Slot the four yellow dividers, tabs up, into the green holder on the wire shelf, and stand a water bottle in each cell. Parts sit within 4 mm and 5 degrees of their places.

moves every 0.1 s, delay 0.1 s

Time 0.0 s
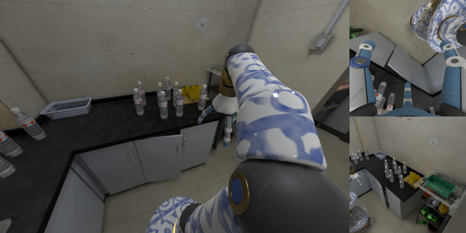C536 R540579338500600500413500450142t500418647i571541647m429541647e523538262 E470536

hold
R500499500t500506500i495497500m505497500
R500498500t500512500i490494500m510494500
R500497500t500511500i490494500m510494500
Rt500509499i491495499m509495499
Rt500506500i491495500m509495500
Rt500505500i490495500m510495500
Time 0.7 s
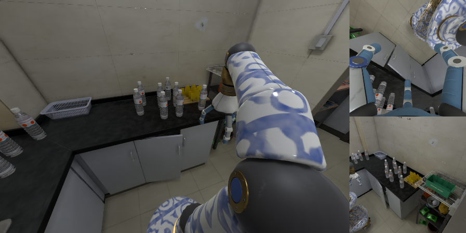C536 R540578338500600500413500450118t500432647i558533647m442533647e523538262 E470536

Rt500506500i490494500m510494500
Rt500507500i490494500m510494500
Rt500508500i490494500m510494500
Rt500508500i490494500m510494500
Rt500508500i490494500m510494500
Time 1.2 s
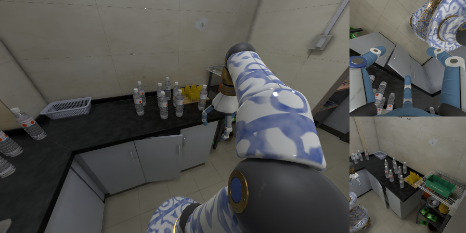C536 R540578338500600500413500450089t500442647i543525647m457525647e523538262 E470536

R500498500t500508500i490494500m510494500
R500494500t500509500i489494500m511494500e500493500
R500489500t500510500i489494500m511494500e500488500
R500485500t500512500i489494500m511494500e500483500
R500481500t500512500i490494500m510494500e500481500
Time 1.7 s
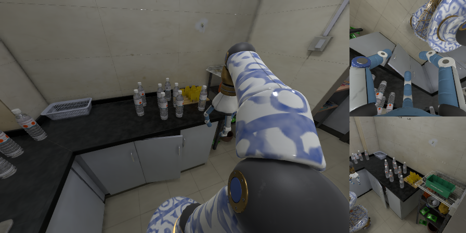C536 R540578338500600500413500450056t500456647i528516647m472516647e523537262 E470536

R500477500t500512500i495497500m505497500e500479501
R500474500t500513500i496497500m504497500e500479502
R500475500i499499500m501499500e500479502
R500478500t500506498i490494496m510494496e500479501
R500480500t500513494i480489490m520489490e500479500
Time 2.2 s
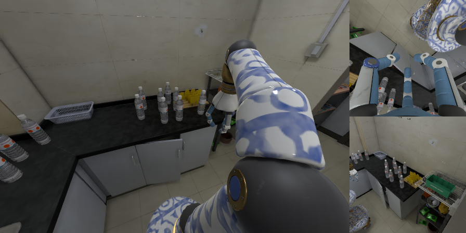C536 R540577338500600500413500450032t500474647i520512647m480512647e523537262 E470536

R500479500t500502500i500501500m499500500e500479500
R500478500t500503500i499500500m501500500e500479500
R500480500t500496503i511506505m489506505e500479500
R500479500e500479500
R500479500e500479500
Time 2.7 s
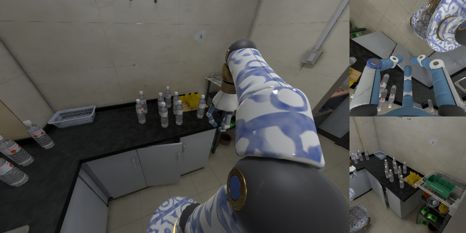C536 R540577338500600500413500450019t500479645i514508644m486508644e523538262 E470536

R500478500e500479500
R500479500e500479500
R500480500e500479500
R500479500e500479500
R500479500e500479500
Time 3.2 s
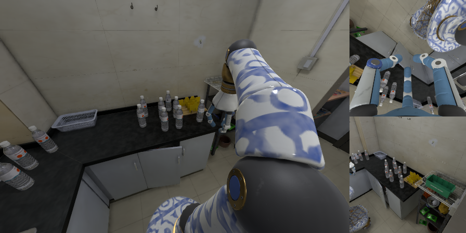C536 R540577338500600500413500450028t500478646i519511646m481511646e523537262 E470536

R500478500e500479500
R500480500e500479500
R500479500e500479500
R500480500e500479500
R500479500e500479500
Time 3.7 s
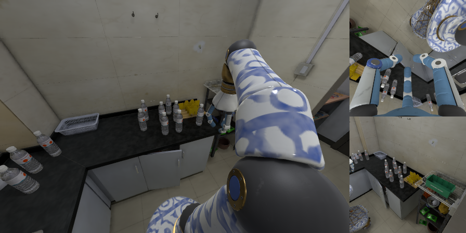C536 R540576338500600500413500450028t500478646i519511646m481511646e523537262 E470536

R500479500e500479500
R500478500e500479500
R500479500e500479500
R500480500e500479500
R500479500e500479500
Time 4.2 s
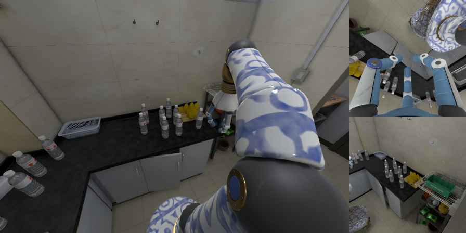C536 R540577338500600500413500450028t500478646i519511646m481511646e523538262 E470536

R500479500e500479500
R500479500e500479500
R500482500e501479499
R500486500e501480498
R500490500e500485499
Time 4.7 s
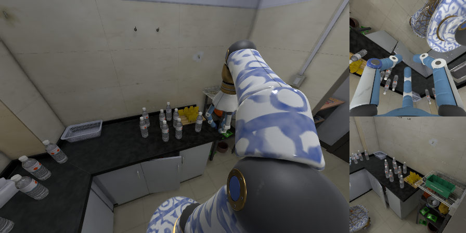C536 R540577338500600500413500450028t500478646i519511646m481511646e523538262 E470536

R500494500e500492500
hold
hold
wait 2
R500499501
R497499504500501499500
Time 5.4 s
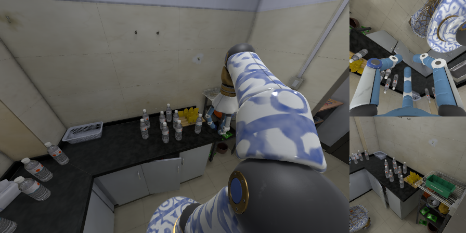C536 R540579338500600500413500450028t500478646i519511646m481511646e523538262 E470536

R492500509501504499500
R485501515501507498500
R478501521501510497500
R471502528502512496500
R462504532504514496500
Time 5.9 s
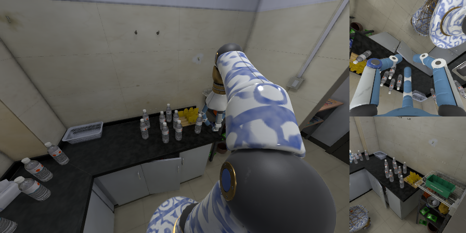C536 R534579344503600501409504458028t500478646i519511646m481511646e521537266 E470536

R453506534505517496500
R444509535506519497500
R435512535507520498500
R427516532508521500500
R418519527509522502500
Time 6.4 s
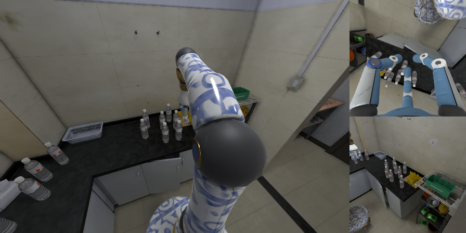C536 R509583362512599507401513489028t500478646i519511646m481511646e513537279 E470536

R412523521508522504500
R408526513508523505500
R405529504507523507500
R404532494506523509500
R406534484505522510500
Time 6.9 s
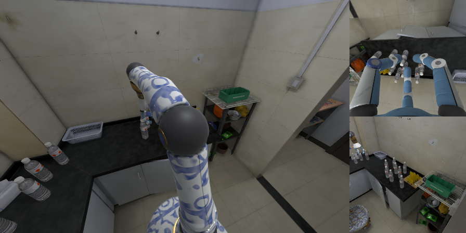C536 R462595372511598516405506531028t500478646i519511646m481511646e497541293 E470536

R410535476503522511500
R417534470501521511500
R426533467499519510500
R434530464498518510500e473514503
R443527464497516509500e479512502
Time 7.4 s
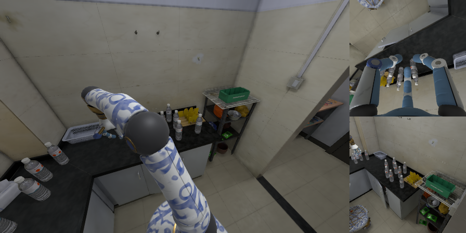C536 R413615358501599517427489567028t500478646i519511646m481511646e476550298 E470536

R453524466497514508500e481511501
R463520470497511506500e484509499
R472515476497509505500e488507499
R482509483498506503500e492504499
R491505491499503502500
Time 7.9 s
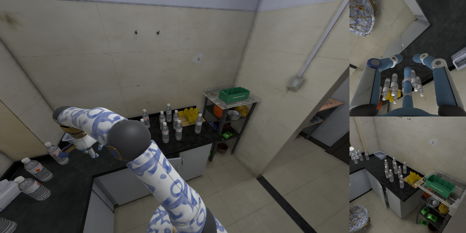C536 R392626342493599512445486583028t500478646i519511646m481511646e468555298 E470536

hold
hold
hold
hold
hold
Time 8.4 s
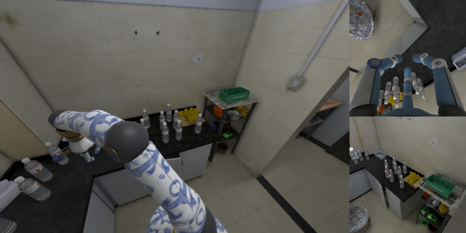C536 R390627341492599512447486583028t500478646i519511646m481511646e467555298 E470536

B501496499
B504491498
B507484497
B509479496
B510473495
B513468494
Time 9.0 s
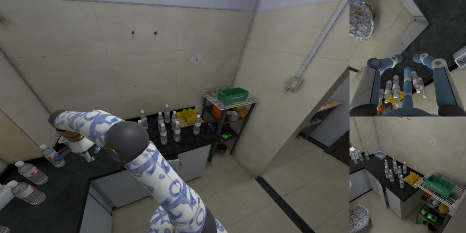C536 R390627341493599512447486583028t500478646i519511646m481511646e469555299 E470536

B515462493
B517457492
B518453492
B520448491
B522445490
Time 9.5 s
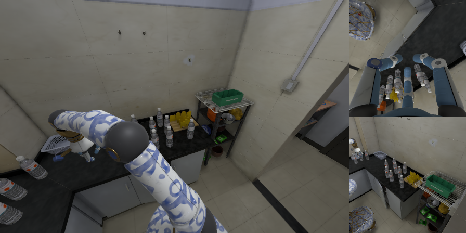C536 R390627341493599512447486583028t500478646i519511646m481511646e470555301 E470536

B523442489
B525438488
B525435488
B526433488
B526432487
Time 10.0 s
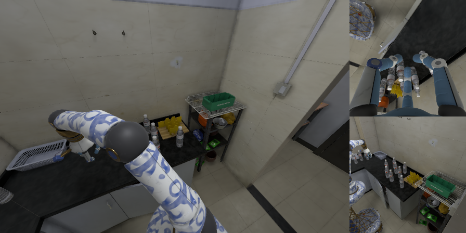C536 R390627341492599512447486583028t500478646i519511646m481511646e470555300 E470536

B528430487
B528429487
B528430487
B527430487
B526432487
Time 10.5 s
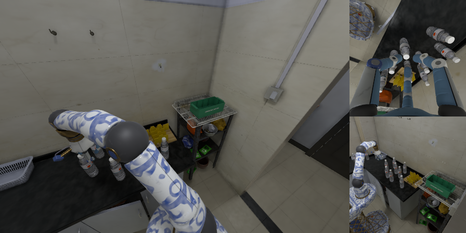C536 R390627341492599512447486583028t500478646i519511646m481511646e470555301 E470536

B526432488
B526435488
B525438488
B524440489
B522443490
